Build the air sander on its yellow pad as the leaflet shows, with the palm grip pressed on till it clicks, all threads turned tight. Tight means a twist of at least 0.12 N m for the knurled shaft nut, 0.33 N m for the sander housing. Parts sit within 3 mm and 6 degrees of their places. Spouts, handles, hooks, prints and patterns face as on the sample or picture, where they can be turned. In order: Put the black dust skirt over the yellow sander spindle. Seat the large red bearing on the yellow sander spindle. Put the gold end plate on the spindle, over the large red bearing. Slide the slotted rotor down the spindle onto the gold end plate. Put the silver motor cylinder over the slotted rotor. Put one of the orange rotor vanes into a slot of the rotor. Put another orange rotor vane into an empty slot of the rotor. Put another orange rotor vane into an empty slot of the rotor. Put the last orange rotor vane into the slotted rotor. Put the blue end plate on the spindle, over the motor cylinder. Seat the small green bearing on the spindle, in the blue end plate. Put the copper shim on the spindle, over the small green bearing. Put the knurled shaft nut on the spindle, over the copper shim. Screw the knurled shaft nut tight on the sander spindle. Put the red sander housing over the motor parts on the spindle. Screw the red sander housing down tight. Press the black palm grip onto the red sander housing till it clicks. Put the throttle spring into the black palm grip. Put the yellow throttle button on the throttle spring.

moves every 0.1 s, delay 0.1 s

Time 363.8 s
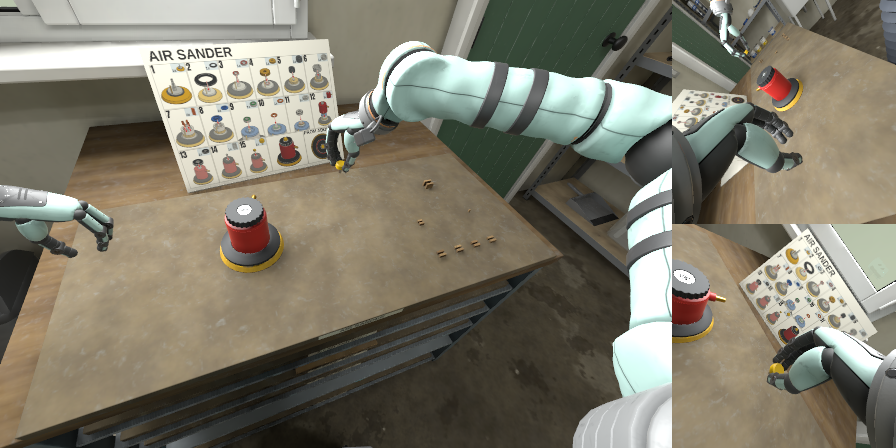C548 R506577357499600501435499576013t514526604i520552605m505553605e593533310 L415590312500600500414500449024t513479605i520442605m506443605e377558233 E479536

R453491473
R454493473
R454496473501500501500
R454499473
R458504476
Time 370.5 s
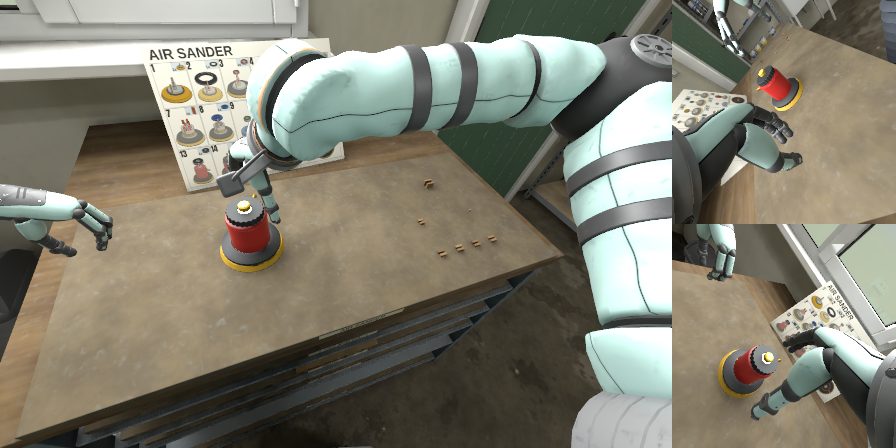C548 R477571325498600503435497576081t513489603i520589604m506590605e567524317 L415590312500600500414500449024t513479605i520442605m506443605e377559233 E479536

hold
hold
hold
hold
hold
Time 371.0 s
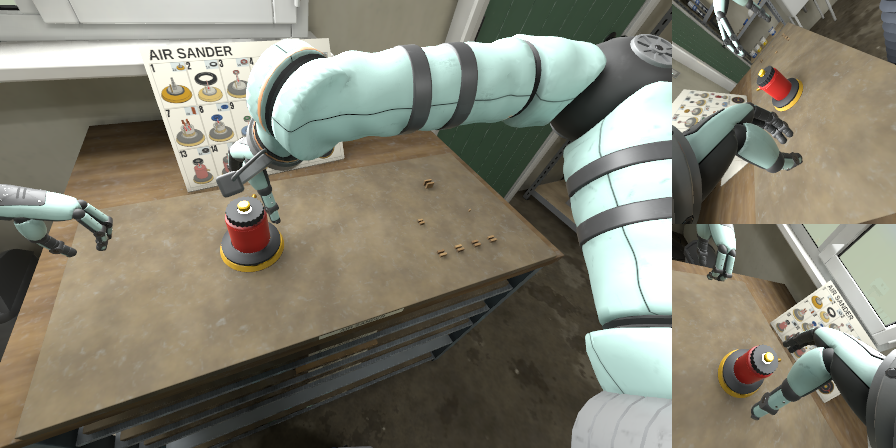C548 R477571325499600503435497576081t513489603i520589604m506590605e567524317 L415590312500600500414500449024t513479605i520442605m506443605e377559233 E479536

hold
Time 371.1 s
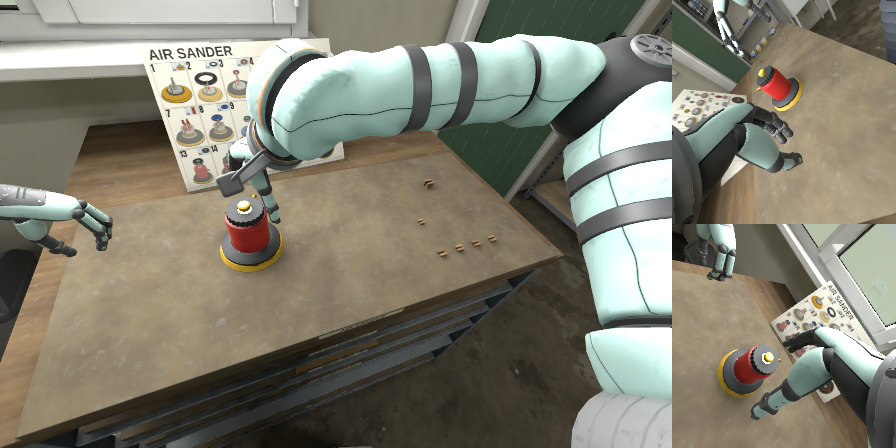C548 R477571325499600503435497576081t513489603i520589604m506590605e567524317 L415590312500600500414500449024t513479605i520442605m506443605e377559233 E479536

hold
hold
hold
hold
hold
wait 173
done
